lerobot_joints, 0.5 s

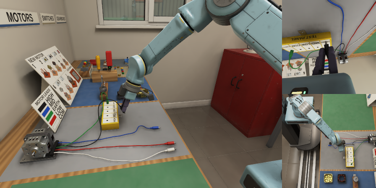R joints 61 48 20 90 -1 37 -73, 509 -416 896, 37 7 -93, -13 99 2, 10. Torso joints 523. Camera 537 134 1231, -16 -88 -44, -98 18 1
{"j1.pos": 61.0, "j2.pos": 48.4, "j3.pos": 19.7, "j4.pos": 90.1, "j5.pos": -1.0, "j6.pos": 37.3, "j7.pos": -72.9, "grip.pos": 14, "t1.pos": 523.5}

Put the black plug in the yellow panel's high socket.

{"j1.pos": 73.0, "j2.pos": 60.8, "j3.pos": 40.2, "j4.pos": 86.9, "j5.pos": 7.9, "j6.pos": 23.3, "j7.pos": -84.3, "grip.pos": 0, "t1.pos": 523.5}
